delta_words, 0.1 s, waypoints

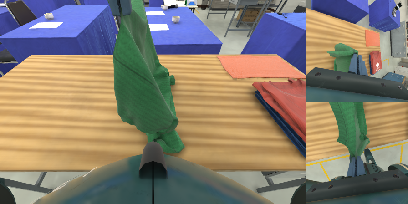R -42 32 200, 7 100 2, 100 -7 2, 2. L -58 43 502, 62 70 35, 78 -56 -27, 3. Base. Head 0 48. Camera 1224, 0 74 67, 100 0 0

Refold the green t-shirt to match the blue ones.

R right 0 tipaway 0 open 2 L right 0 open 3 B501565501 E500498
